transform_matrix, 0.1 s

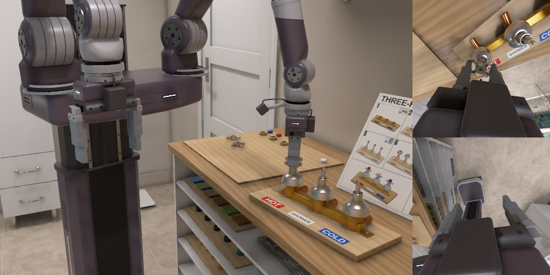R 358 -206 260, 0 0 -100, 0 -100 0, 94. L 373 302 125, -1 0 -100, 60 -80 -1, 42. Base. Camera 1013 -526 491, -74 61 -29, 64 77 -1
right matrix: 1.000 0.000 -0.002 0.358 0.000 -1.000 -0.001 -0.206 -0.002 0.001 -1.000 0.260; gripper: 0.094
left matrix: 0.803 0.596 -0.011 0.373 0.596 -0.803 0.000 0.302 -0.008 -0.007 -1.000 0.125; gripper: 0.042
base: 0.000 0.000 0.000

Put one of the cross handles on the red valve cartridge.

left matrix: 0.807 0.590 -0.011 0.372 0.590 -0.807 0.000 0.302 -0.009 -0.007 -1.000 0.124; gripper: 0.062
